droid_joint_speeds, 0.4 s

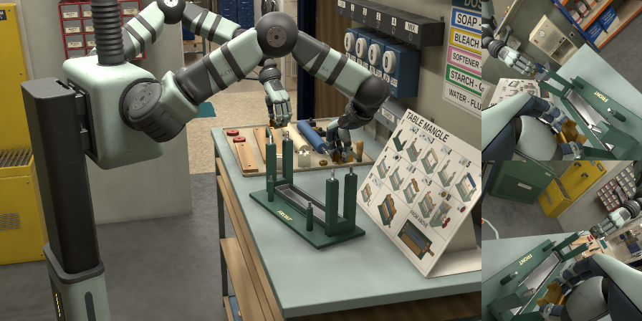R joints 132 24 -25 76 -67 -54 -69, 482 -322 1089, -1 -2 -100, 0 100 -2, 23, tips 13 18 105, 17 54 106, 3 53 105, -11 53 102. L joints 126 9 39 84 -1 -42 -80, 506 -24 1091, 2 0 -100, 11 99 0, 24, tips 13 -20 104, 18 -56 105, 4 -56 105, -10 -56 102. Torso joints 815. Base. Camera -379 -1308 1605, 47 80 -38, 85 -52 -3

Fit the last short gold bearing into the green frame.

[-0.17, -0.04, -0.04, 0.04, 0.04, 0.17, -0.16, 0.89, 0.000, 0.000, 0.000, 0.000, 0.000, 0.000, 0.000, 0.000, 0.000, 0.000, 0.000, 0.000, -0.15, -0.04, -0.08, 0.03, -0.05, 0.16, -0.08, 0.90, 0.000, 0.000, 0.000, 0.000, 0.000, 0.000, 0.000, 0.000, 0.000, 0.000, 0.000, 0.000, 0.000, 0.000, 0.000, 0.000]
